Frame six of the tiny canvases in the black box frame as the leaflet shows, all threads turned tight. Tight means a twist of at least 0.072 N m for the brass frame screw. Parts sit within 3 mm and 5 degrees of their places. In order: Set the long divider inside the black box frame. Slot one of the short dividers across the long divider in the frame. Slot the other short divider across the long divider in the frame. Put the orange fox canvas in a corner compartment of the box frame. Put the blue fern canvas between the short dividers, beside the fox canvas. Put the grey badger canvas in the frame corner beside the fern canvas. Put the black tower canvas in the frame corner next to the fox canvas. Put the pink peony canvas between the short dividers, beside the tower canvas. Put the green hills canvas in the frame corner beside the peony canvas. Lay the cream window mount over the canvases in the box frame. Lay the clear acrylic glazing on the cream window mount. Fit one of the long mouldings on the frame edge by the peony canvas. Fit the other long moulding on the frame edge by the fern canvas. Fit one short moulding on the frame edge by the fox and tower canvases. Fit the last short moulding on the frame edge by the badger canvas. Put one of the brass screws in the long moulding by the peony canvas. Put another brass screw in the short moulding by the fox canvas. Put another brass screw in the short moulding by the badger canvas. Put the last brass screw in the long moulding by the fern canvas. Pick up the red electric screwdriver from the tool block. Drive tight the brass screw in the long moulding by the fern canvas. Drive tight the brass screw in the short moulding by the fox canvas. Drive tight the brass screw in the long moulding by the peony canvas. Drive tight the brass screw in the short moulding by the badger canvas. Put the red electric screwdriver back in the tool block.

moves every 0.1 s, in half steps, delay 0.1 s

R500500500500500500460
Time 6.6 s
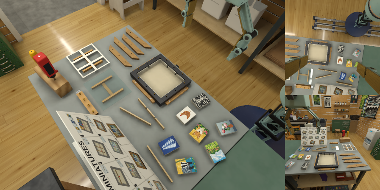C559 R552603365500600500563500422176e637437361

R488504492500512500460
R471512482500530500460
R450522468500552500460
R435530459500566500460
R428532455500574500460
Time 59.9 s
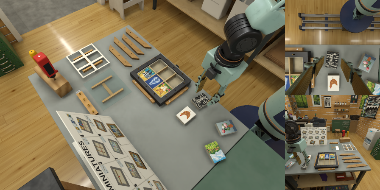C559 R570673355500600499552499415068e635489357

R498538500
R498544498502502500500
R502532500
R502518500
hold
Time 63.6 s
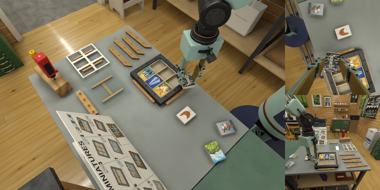C559 R550663372501600499401501486053e629493366

R467502526500588500500
R467504528500586502500
R469510526500584502500
R475524518502568502500
R482534512502546502500
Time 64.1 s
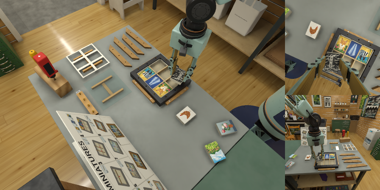C559 R541664378501600499421501562053e624496369

R491526506502524502500
R497510503
hold
hold
hold
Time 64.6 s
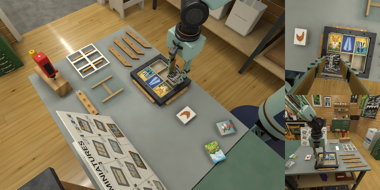C559 R539669380500600500437500577053e620499370

R500510500
R500520500
R500526500
R500524500
R500522500
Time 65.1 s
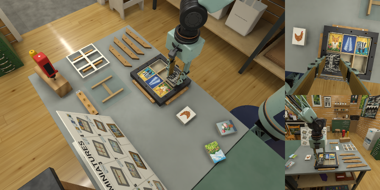C559 R539672380501600500437500577053e618501370

R500518500
R500510500
hold
hold
R500500500500500500510
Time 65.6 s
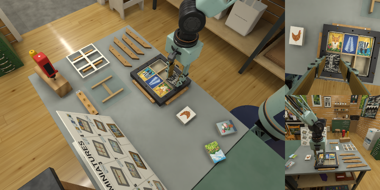C559 R538676380500600500437501577053e615503371

R500500500500500500505
hold
hold
hold
hold
R502484498500498500500
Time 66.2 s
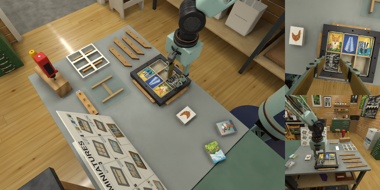C559 R538676380500600500437500577059e615503371

R506452492500492500500
R520438479500472502500
R538454459500446500500
R552480441500424498509
R559492433500414498500
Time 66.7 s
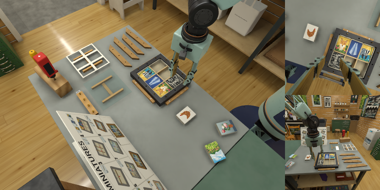C559 R544666374499600500418499557059e624496368

R563498432500410498500
R562500430500410498500
R562500430500410498500
R562498430498410498500
R561500433497412497500
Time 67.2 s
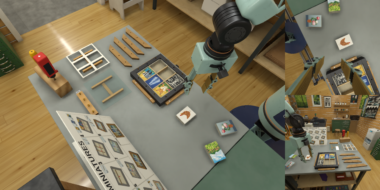C559 R560665356499600501402499479068e634489358

R561500433497412497500
R562500430497410497500
R562500430497410497500
R563500432497412497500
R563500432497412497500
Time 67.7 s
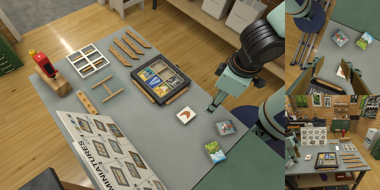C559 R576665338499600501448500414068e644485349

R561502433498412498500
R557506436497416497500
R547520446497430497500
R534542461497452497500
R520546479497474497500
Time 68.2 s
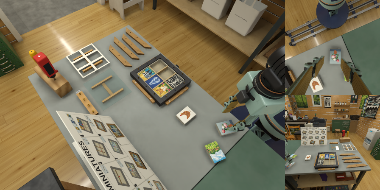C559 R590668323499600501518501402068e651482340

R506528492497490497500
hold
hold
hold
R500518500498500500496
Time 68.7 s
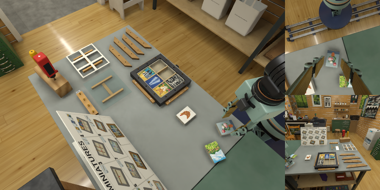C559 R592673321500600500525500403068e646485338

R500538500
R500544500500500500500
R500532500
R500516500
R500506500
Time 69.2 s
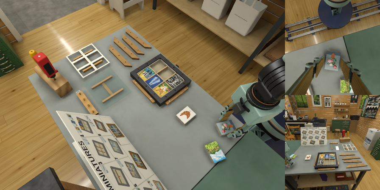C559 R592681321500600500525500403064e639489336

hold
R500500500500500500485
hold
hold
hold
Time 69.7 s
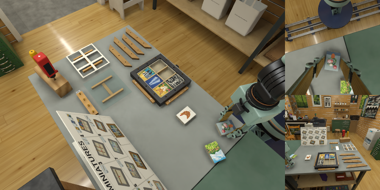C559 R592681321500600500525500403058e638489335

hold
hold
R500500500500500500493
hold
R500500500500500500504
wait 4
R500468500
R498436502
R494412510
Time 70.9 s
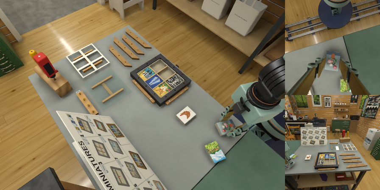C559 R592677321500600500525500403053e640488336

R478418521500496500500
R456436549502492498500
R435460576500488498500
R420486592502486498500
R417496597502484502500
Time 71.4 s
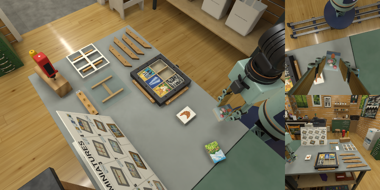C559 R582660333501600498532498405053e652481346

R415502595505484503500
R418502599505484503500
R416502597505484505500
R418502599505484505500
R416502597505484505500
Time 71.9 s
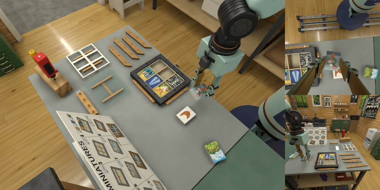C559 R560660357501600497546497411053e639487358

R417504597505484503500
R416502597505482503500
R416504597505484503500
R421510594503484503500
R427520586503486503500
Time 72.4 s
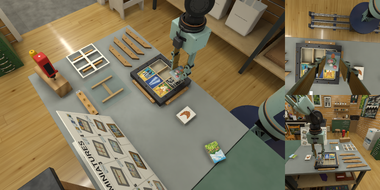C559 R539660382502600498558497419053e626495370

R448538561503490505500
R471552533
R490540510505498505500
hold
R502500500
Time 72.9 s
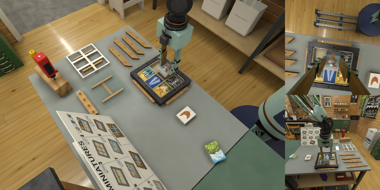C559 R530669393501600499564499423053e614504378

hold
hold
hold
R498514500
R500528500
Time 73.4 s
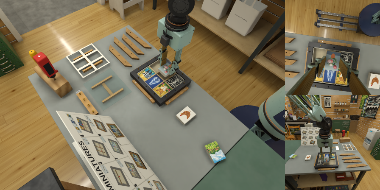C559 R530669393500600500564500423053e615504377

R500534500
R500528500
R500522500
R500522500
R500514500
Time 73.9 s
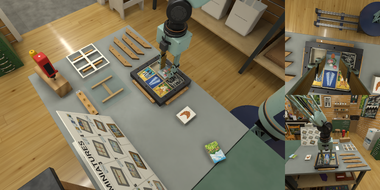C559 R530676393500600500564500423053e611507378

R500506500
hold
hold
R500502500500500500510
R500502500500500500505
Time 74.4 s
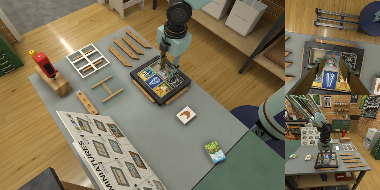C559 R530677393500600500564500423053e610508378

hold
hold
R500500500
R502478498
R503446495500498500500
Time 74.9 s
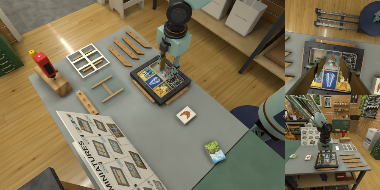C559 R530677393500600500564500423059e610508378

R514430470500488500500
R530442434500476498509
R543468402500466498500
R550486388500460500500
R553496381500456498500
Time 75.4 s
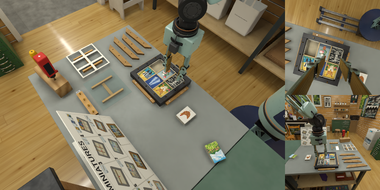C559 R537664378499600500577501436062e620499370

R554500379500456498500
R554500379498456498500
R554500379497456497500
R554500379497458497500
R554500379495458497500
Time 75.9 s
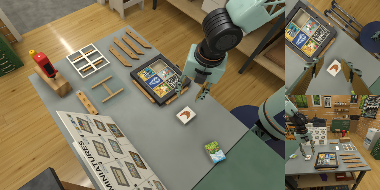C559 R550664347499600502596502471068e630492353

R554500379495456497500
R552500379495456497500
R554500377495456497500
R554500379495456497500
R553504381495458497500
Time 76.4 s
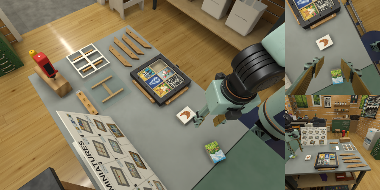C559 R565664315499600502599501510068e638489337

R550512388495460497500
R538528415495470497500
R523550448495482497500
R509546477495492497500
R503524493
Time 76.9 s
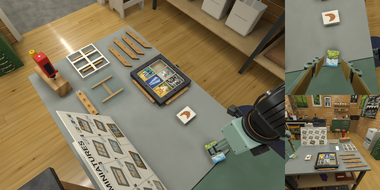C559 R575671294499600502593500536068e640491323

hold
hold
R500520500498500498496
R500536498
R498544498
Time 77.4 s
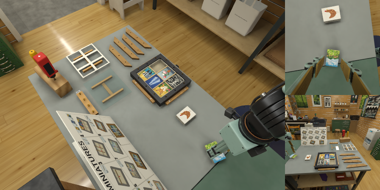C559 R575675293500600500593500537064e636493322

R500532500
R500518500
R500508500
hold
R500500500500498500485
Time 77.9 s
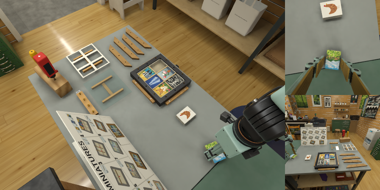C559 R574681293500600500593500537064e631497320

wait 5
R500500500500500500493
hold
R500500500500500500504
hold
hold
hold
hold
R500466500
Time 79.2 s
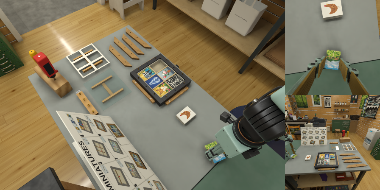C559 R574681293501600500593500538053e631497320

R498434502
R495410513500504500500
R484416528500510500500
R471434560500520498500
R454460588500530498500
